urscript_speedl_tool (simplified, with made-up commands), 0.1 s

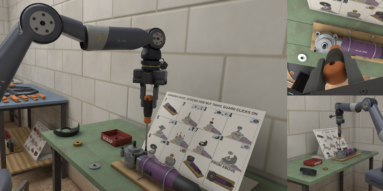R 27 161 752, 1 100 0, 94 -1 -33, 31. Camera 411, 1 17 98, 100 -6 0

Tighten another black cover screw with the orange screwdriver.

speedl(in_tool([-0.001, -0.012, -0.006, 0.02, 0.02, -1.96]), a=5)
rq_move(255)
